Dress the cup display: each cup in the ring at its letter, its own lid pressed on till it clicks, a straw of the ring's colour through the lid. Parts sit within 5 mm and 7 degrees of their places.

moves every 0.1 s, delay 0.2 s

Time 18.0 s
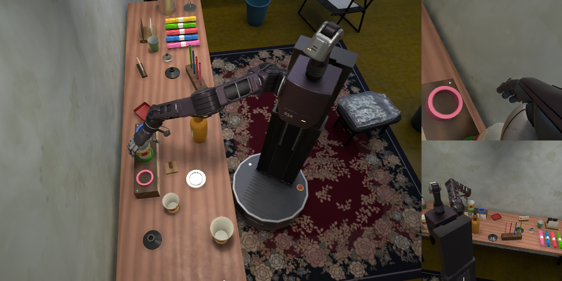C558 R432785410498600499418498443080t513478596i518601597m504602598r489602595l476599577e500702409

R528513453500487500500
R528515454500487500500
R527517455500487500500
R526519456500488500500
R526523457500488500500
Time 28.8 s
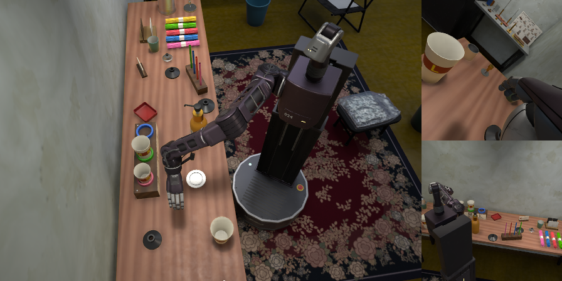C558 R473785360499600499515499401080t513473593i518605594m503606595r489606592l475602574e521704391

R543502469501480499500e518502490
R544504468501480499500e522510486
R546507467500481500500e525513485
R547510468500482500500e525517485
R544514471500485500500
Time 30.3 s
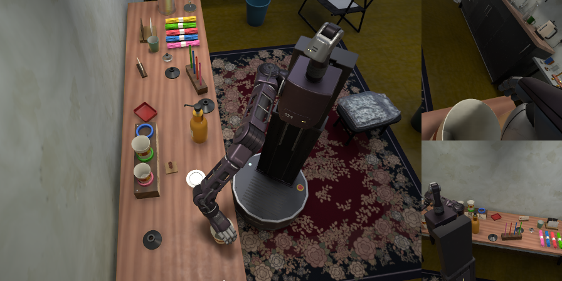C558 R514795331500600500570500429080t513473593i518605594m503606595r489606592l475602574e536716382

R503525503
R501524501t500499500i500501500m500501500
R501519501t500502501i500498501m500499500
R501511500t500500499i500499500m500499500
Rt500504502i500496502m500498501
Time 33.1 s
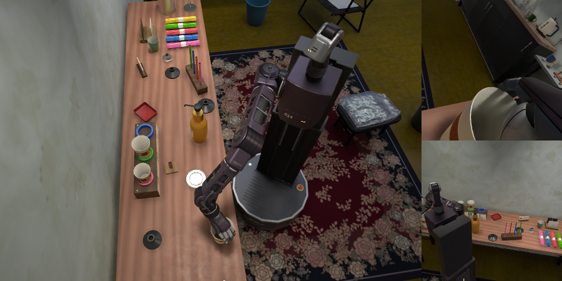C558 R514802332500600500569500427080t498487600i522592601m502591603r487588600l476598578e535719382

R473462510500519500500
R473467510500519500500e495467509
R473471511501519500500e493469511
R473473511500519500500e494472511
R473474511500520501500e495476510
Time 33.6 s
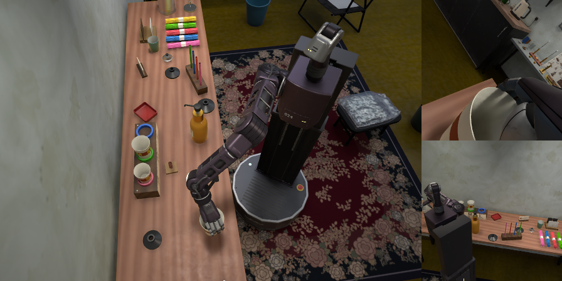C558 R505785336500600500550500413080t498487600i522592601m502591603r487588600l476598578e536703384

R473475510500520501500e495477511
R474476510500519500500e494478512
R473476510500519500500e493479512
R472477511500519500500e493480513
R471476512500519500500e492481514
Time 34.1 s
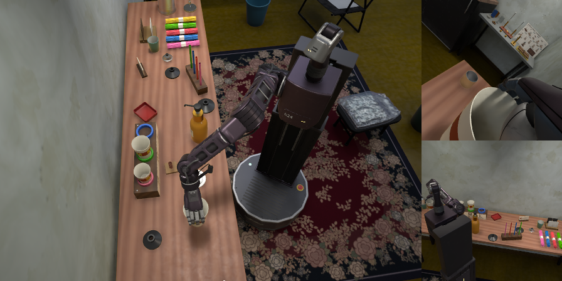C558 R489770341500600500515500401080t498487600i522592601m502591603r487588600l476598578e532691389

R469475512501519500500e491482515
R467473512500519501500e490484515
R466473513500518501500e490487514
R468475513500515501500e493494508
R474480510500511500500e496499503
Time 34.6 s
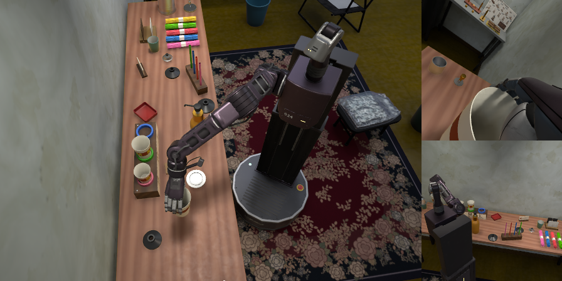C558 R474758347500600500482500402080t498487600i522592601m502591603r487588600l476598578e527683396

R483487507500507500500e498503499
R492493504e500502499
hold
hold
hold
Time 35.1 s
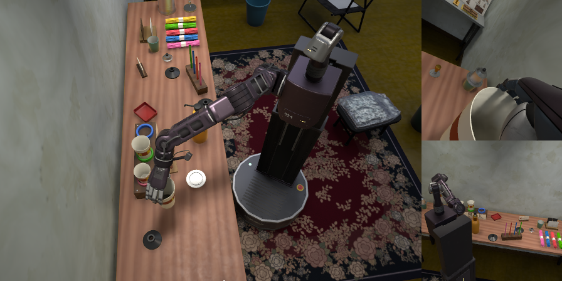C558 R462749351501600500465500406080t498487600i522592601m502591603r487588600l476598578e525683398

hold
hold
R502500500
hold
R502500500
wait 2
B499498496
B496492485
B491483470
B486475455
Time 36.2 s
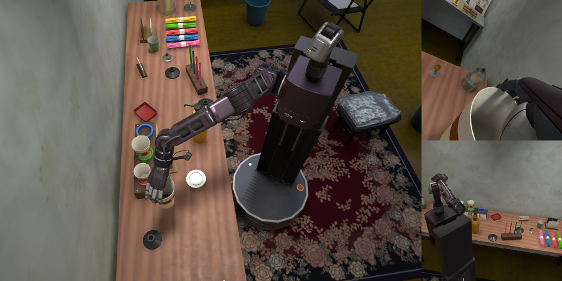C558 R461749351500600500465500406080t498487600i522592601m502591603r487588600l476598578e524683398

B482469443
B478465433
B477463430
B477462429
B479465433
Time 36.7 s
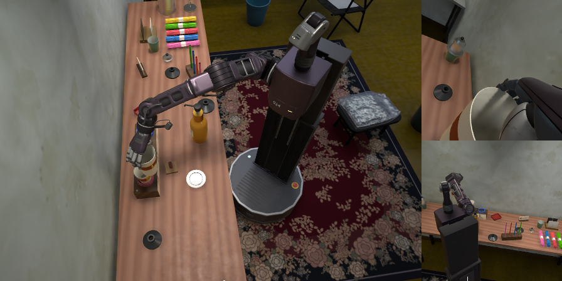C558 R438749391500600500449500414080t498487600i522592601m502591603r487588600l476598578e509682426

B481469441
B485475453
B490482467
B495491482
hold
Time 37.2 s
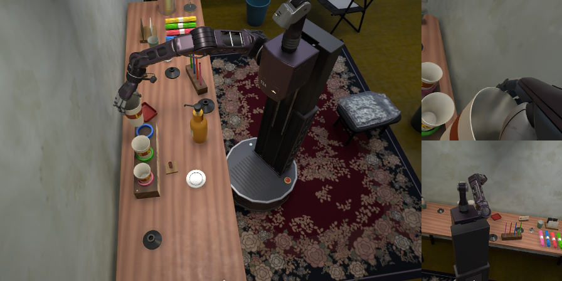C558 R420749450500600500431500428080t498487600i522592601m502591603r487588600l476598578e496683466

hold
R501501498
hold
hold
hold
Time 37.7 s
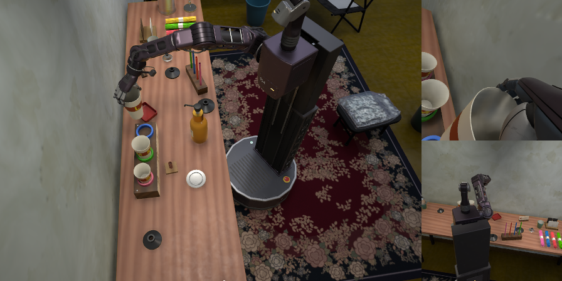C558 R419749456500600500429500430080t498487600i522592601m502591603r487588600l476598578e495683472

hold
hold
hold
hold
R502501500
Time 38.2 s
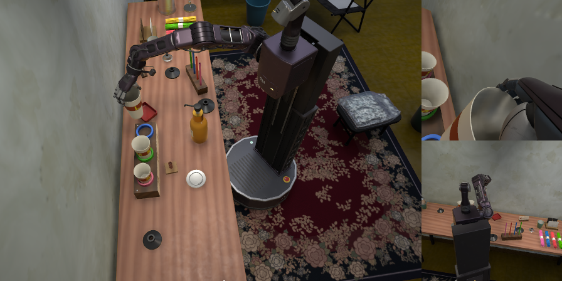C558 R418749457500600500429500430080t498487600i522592601m502591603r487588600l476598578e495683472

R502508500
R502517499
R503530500
R503538500e493517496
R503542500e493522493
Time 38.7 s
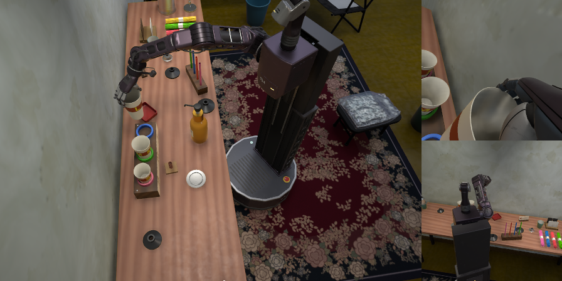C558 R418752457500600500429500430080t498487600i522592601m502591603r487588600l476598578e494684472

R503541499e494524491
R503533500e495519494
R503523500
R502512500
hold
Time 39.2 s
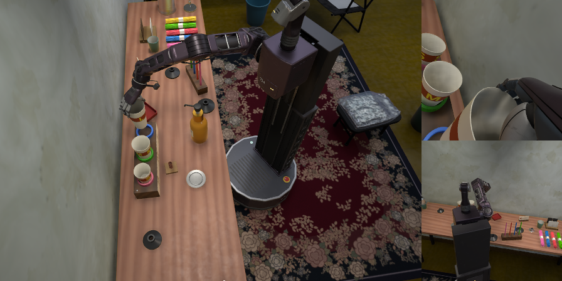C558 R419771456500600500429500430080t498487600i522592601m502591603r487588600l476598578e491695469

hold
hold
R505508500500500501500
R508516500499500501500
R508522500499500501500
R506522501499500501500e498511497
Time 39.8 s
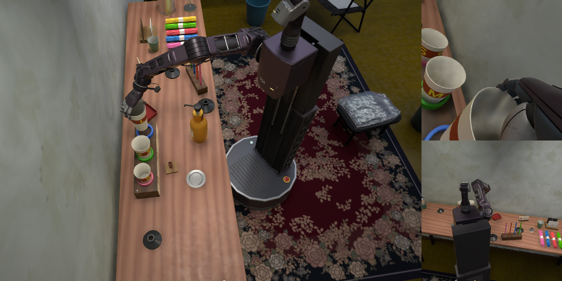C558 R419774456500600500429500430080t498487600i522592601m502591603r487588600l476598578e490697469

R504520500e498511497
R503518500
R501516500
R501515500e499512497
R501509500
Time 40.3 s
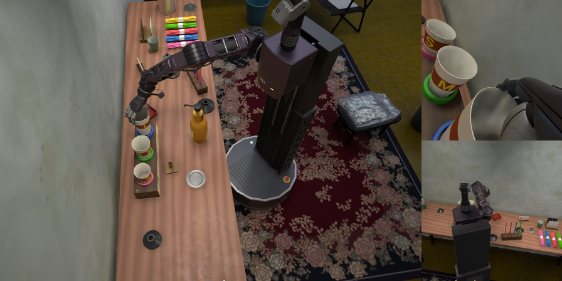C558 R421784457499600499429498430080t498487600i522592601m502591603r487588600l476598578e489702468

hold
hold
R502501500t500511503i500496501m499496500r500495501
Rt500504501i500499500m500499500r500498500
Rt500499499i500501499m500501499r500501500l500501499
Rt500496498i500504498m500504498r500503500l499503497
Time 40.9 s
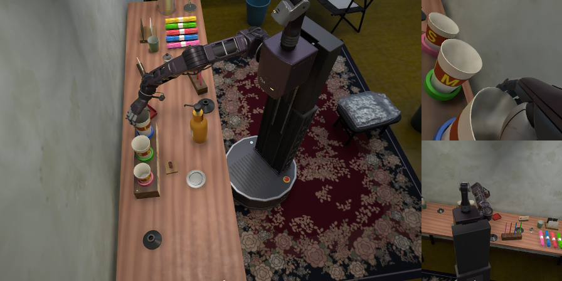C558 R421788457499600499429498430080t498488600i522592600m502591603r487588600l476598578e488706467

Rt498495497i500506497m500506497l499504495
Rt506486492i498513492m500513492r501520489l498507492
Rt510486492i497513492m501512493l499504495
Rt511491495i497508495m501509495r502512493l500501499
Rt510495498i498502499r502504497
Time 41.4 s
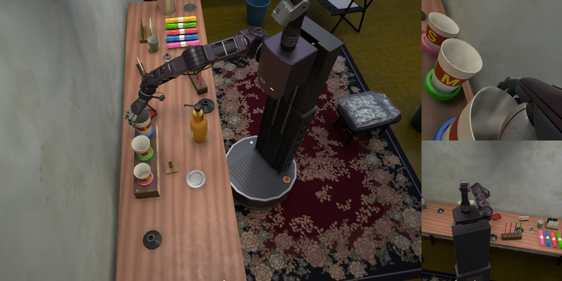C558 R421789457499600499429498430080t498481597i522599597m502598599r487595598l474602573e488706467

Rt506499500m500502499l501499501
R501493500t504500500i499500501r501501500
R501484500t501500499e503483503
R502473500500501500500e504474505
R503467503500502500500r500499500e507468506
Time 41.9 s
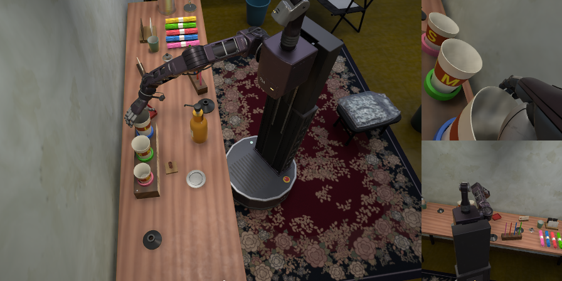C558 R421788457499600499429498430080t512471592i518607592m503607593r489609590l475603572e489705467

R505467518500507500500l500500501
R508472534500512500500
R510485547500516500500t501500500e506478506
R511498553500518500500
R511508553500519500500
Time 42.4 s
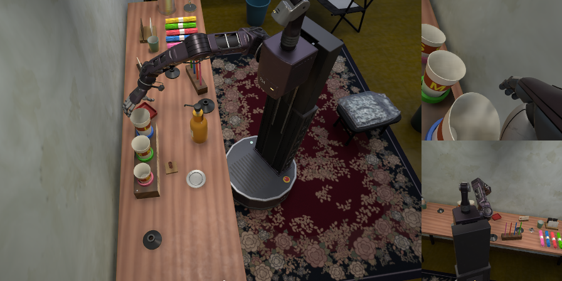C558 R423774463499600499423498437080t512471592i518607593m503608593r490608590l475603572e491692470

R510512549500519499500
R510513546501519499500
R510514543501519500500
R509515542501520500500
R509515539500520500500
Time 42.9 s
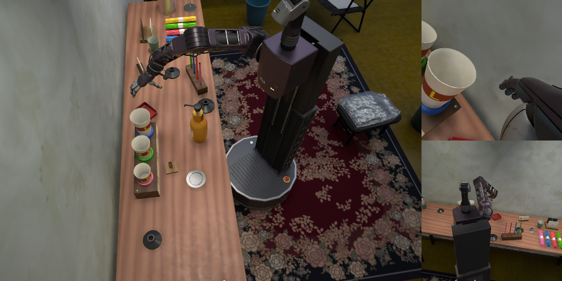C558 R427776488499600498407498464080t513471592i518607593m503608593r490608590l475603573e490689474

R508515539500520500500
R509515538500519500500
R508515537500519500500
R508515537501519500500
R508515536501519499500
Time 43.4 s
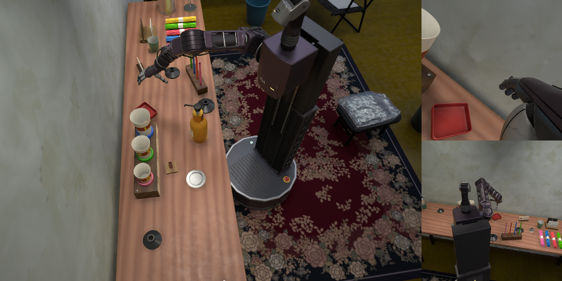C558 R431783508499600499400499497080t513471592i518607593m503608593r490608590l475603573e486694477

R509516536500519499500
R508516536500520500500
R508516537500520500500
R508516537500519500500e492515512
R508517538500519500500e492521510
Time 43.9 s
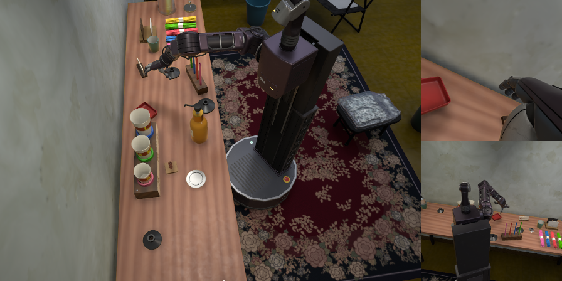C558 R434790525499600499404500526080t513471592i518607593m503608593r490608590l475603573e482701482

R508518539501519500500e493525508
R509519540501520500500e493526511
R509519542500520500500e493523517
R509520544500520500500e492518527
R510522547500519500500e492518534
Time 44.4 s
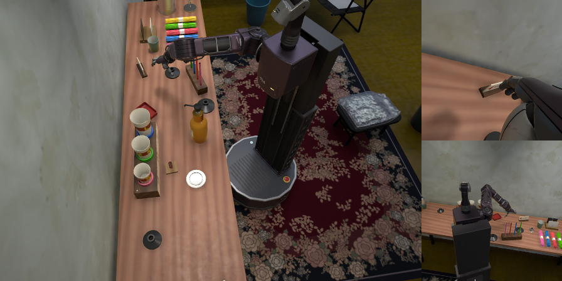C558 R437799546500600500420500560080t513471592i518607593m503608593r490608590l475603573e477713488

R510523548501518500500
R510522546501516500500
R509520541500513500500
R507515532500509500500
R505510522500506500500
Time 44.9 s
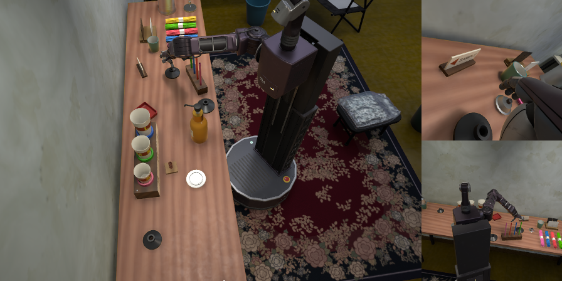C558 R441809567500600500441500580080t513471592i518607593m503608593r490608590l475603573e474723504

R503505511
hold
hold
hold
hold
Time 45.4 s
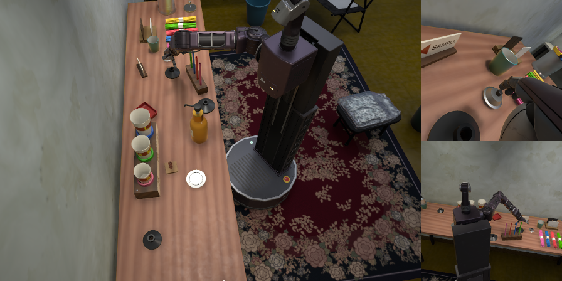C558 R443814579500600499451501587080t513471592i518607593m503608593r490608590l475603573e474725515

hold
Rt500502502i500497502m500499501r500499501
Rt501507505i501492506m501495504r499484506l501494506
Rt501512509i502486510m502489509r500444500l503469516
Rt498515509i502486509m502488509r501432478l506439504
Rt500512507i501488506m501487508r503447462l506438476
Ri500494503l504461465
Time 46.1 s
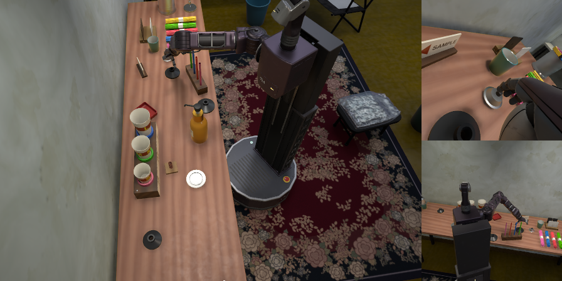C558 R443814579500600500451501587080t514477597i519601598m504603597r489586597l476594581e474725515

Rt500503501r501495485l502489472
Rl501499491
Rr500500496l501500496
Rr500501497l500501498
hold
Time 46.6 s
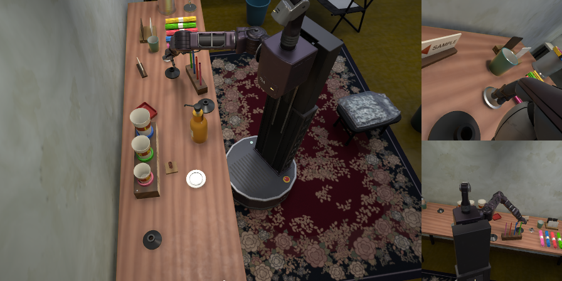C558 R443814579500600500451501587080t513489603i520590604m505590605r492533559l482532553e474725515

Rr500500499
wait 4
R501509500t500508502i500494501m500495500
R501519500501500501500t500510502i500492501
R501528500t500509501i500493501m500495500e503530499
R500531499t500505500i500495500m500495500e505533498
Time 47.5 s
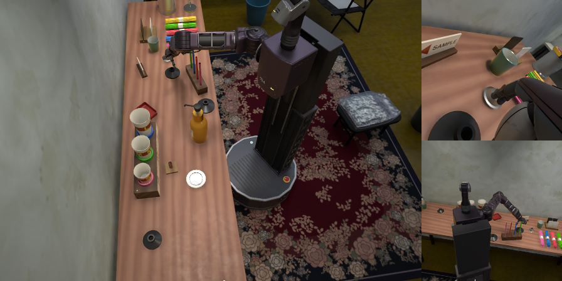C558 R443815579500600499451501587080t512490603i520588605m505589605r492534556l482533551e474726515

R501528499t500503500i500495500m500495500e506529499
R501522500t500504500i500495500m500495500e505523501
R501513500t500505500i500495500m500495500e504512499
Ri500495500m500495500
Rt500505500i500495500m500495500
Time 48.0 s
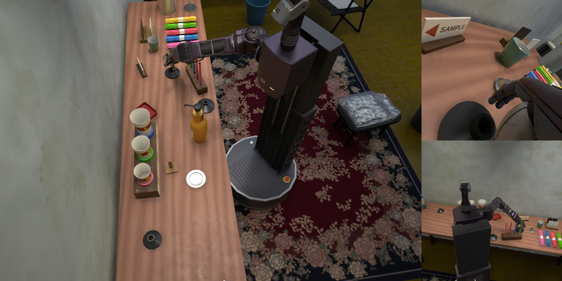C558 R443827579500600500451500587067t513500605i520578605m505581605r492534556l482533551e477741514

R501500499t500505500i500495500m500495500
Ri500495500m500495500
Rt500504500i500495500m500495500
Rt500504500i500495500m500495500
Rt500504500i500495500m500495500
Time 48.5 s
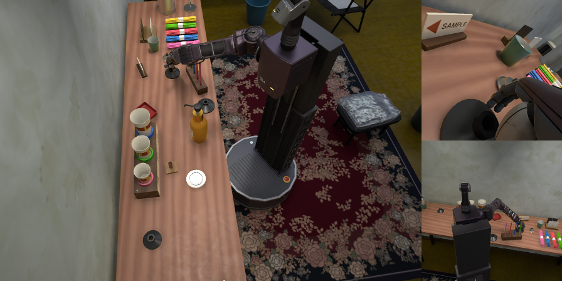C558 R443829579500600500451500587051t513508605i520570605m505573605r492534556l482533551e477743514

Rt500504500i500495500m500495500
Rt500504500i500495500m500495500
Rt500504500i500495500m501495500
Rt500504500i500495500m501495500
Rt500504500i500495500m500495500
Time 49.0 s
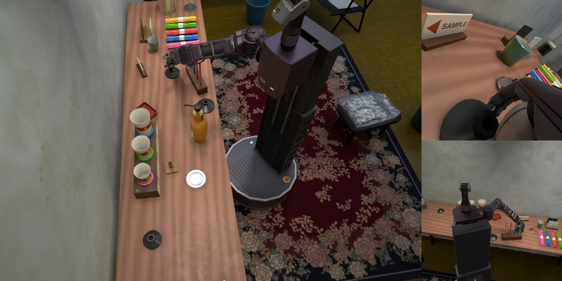C558 R443829579500600500451499587037t513513605i520562605m505565605r492534556l482533551e477743514

Rt500504500i500495500m500495500
Rt500505500i500495500m500495500
Rt500499500i500500499m500495500
Rt500499500m500495500
Rt501506499i500496499m500498499r500500499
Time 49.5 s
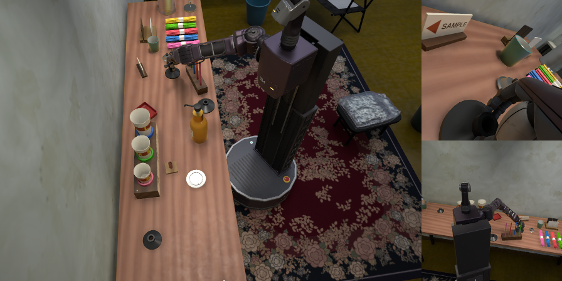C558 R443829579500600500451499587027t512517605i520556606m505558605r492534556l482533551e477743514

Rt501515497i499493499m500497498r500500498l500500498
Rr500500497l501500498
Rt501514497i499493498m500495498
Rt502514497i499491498r500500498l501500498
Rr500500498
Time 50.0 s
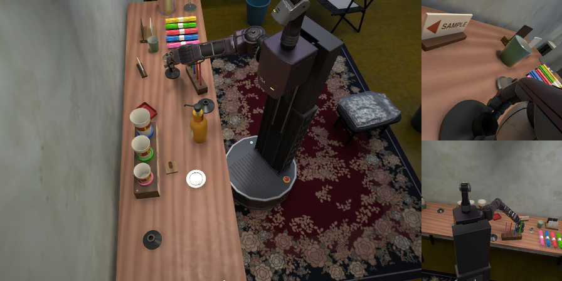C558 R443829579499600500451499587025t512518604i520556605m506556605r492534554l482533549e477743514

R501496499r500500498l500500498
R501489499i499492498m499495498r500500498l500500498e497492495
R501480499500499500500e496487491
R500471498500497500500r500500498l500500498e495481488
R496462493500494500500e494473485
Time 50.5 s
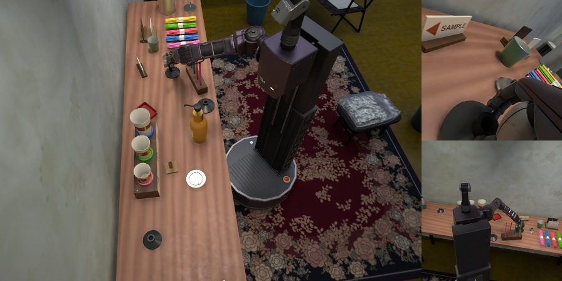C558 R443828579499600500451499587024t512518604i520555606m506556605r492534551l482533546e477742513

R492456486500491500500r500500498l500501498
R488453479500488500500t502515497i499491498r500501498
R484454474500485500500t502517496i499490497m500494498
R481456470500484500500t502518495i498489497l500501499
R480460467500483500500t503519495i498488496m500493498r500501499
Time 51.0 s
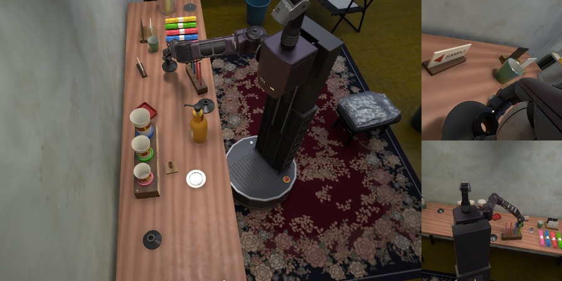C558 R440809574499600500441500581024t512518605i520555606m505556605r492534549l482534544e475730504

R478463465500482500500
R477465463500481500500t503516496i499490497m500494498
R476466462500482500500t502513497i499491497m500496498r499501499
R476466462500482500500
R475467461500483500500
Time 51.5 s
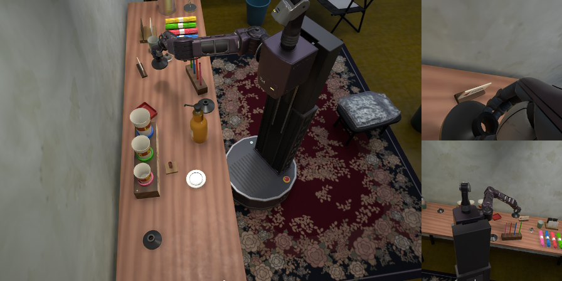C558 R429789558500600500420500560024t512519604i520555606m505555605r492535547l482535543e476716493

R475469461500484500500t503514497m500496499r500501500
R476471462500486500500e507477493
R478474465500489500500e506480495
R482478471500492500500
R488484479499494501500
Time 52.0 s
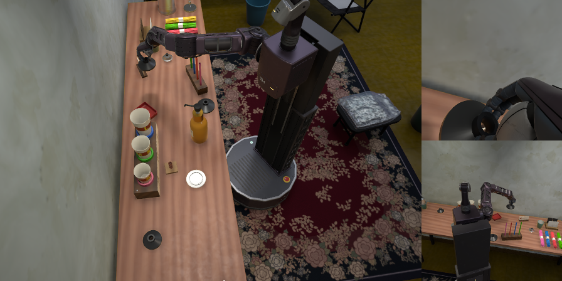C558 R417773539500600501406500535024t512519605i521555605m505556605r491536547l482535543e479705486

R493491487
hold
R500499498500500500500
hold
hold
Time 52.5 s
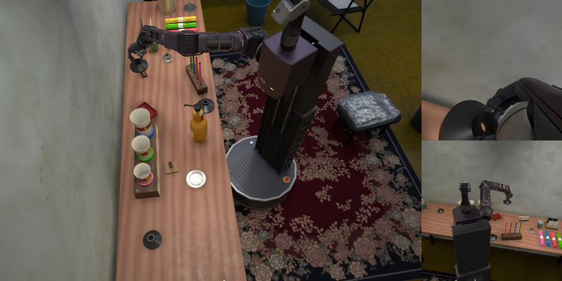C558 R410766530499600500404500527024t513518605i521555605m505556605r491536547l482535543e481701484

hold
B502504500
B507512500
B512521500
B516529500
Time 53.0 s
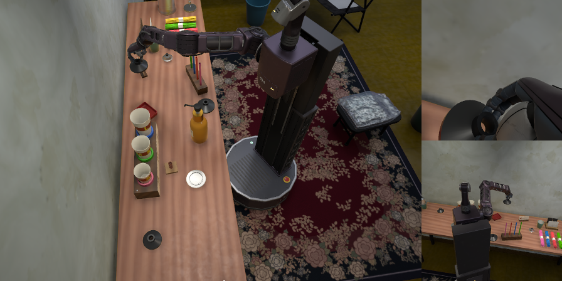C558 R410766529500600499404500527024t513518605i521555605m505556605r491536547l482535543e481701484

R502500496501500500500 B520536500
B525543500
B528548500
B531553500
B532556500
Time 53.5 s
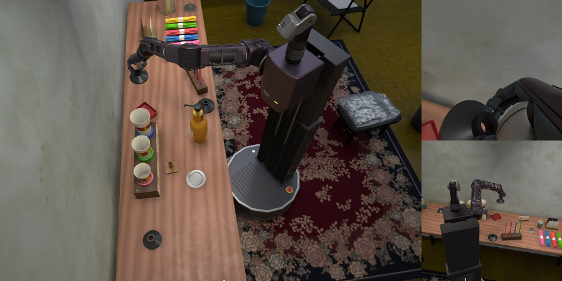C558 R413766508500600500404500527024t513518605i521555605m505556605r491536547l482535543e483701464

R501500499 B534559500
B534560501
B535561501
B534560500
B533557500
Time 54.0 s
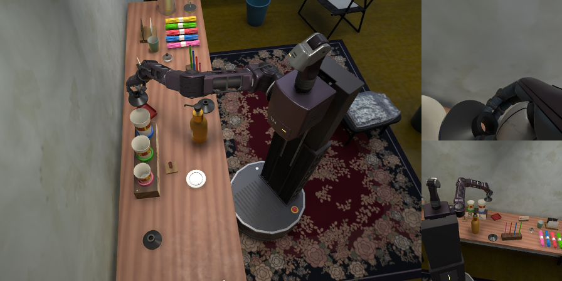C558 R416766476500600500404500527024t513518605i521555605m505556605r491536547l482535543e487701430

B531554500
B529550500
B525544500
B522538500
B517530500
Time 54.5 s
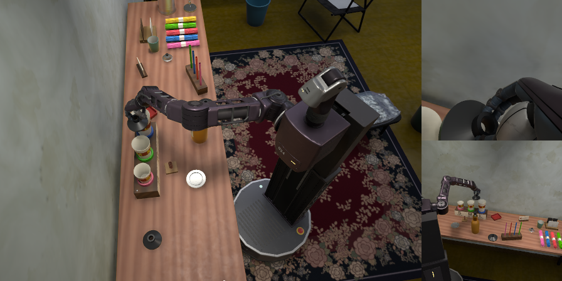C558 R420766441500600500404500527024t513518605i521555605m505556605r491536547l482535543e491701396

B512522500
B508513500
B504506500
hold
hold
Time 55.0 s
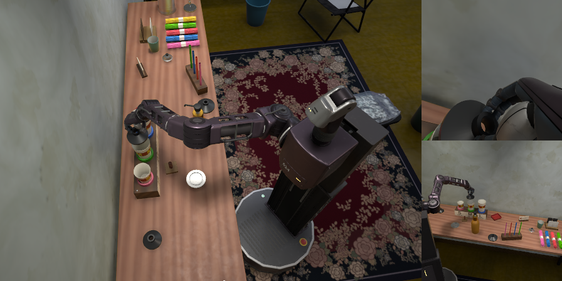C558 R422765424500600500404500527024t513518605i521555605m505556605r491536547l482535543e493701379

hold
hold
hold
Rt503514497i498490497m500497499
hold
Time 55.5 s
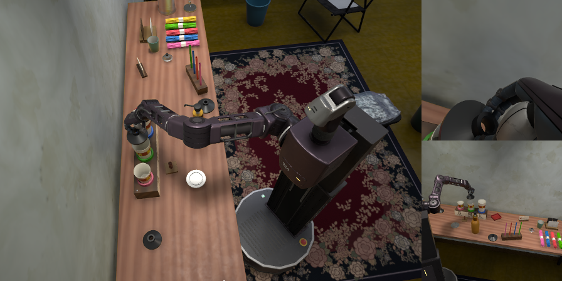C558 R422766424500600500404500527024t513518605i521555605m505556605r491536547l482535543e493701378

hold
R503505501
R503510502
R503514503
R503513503
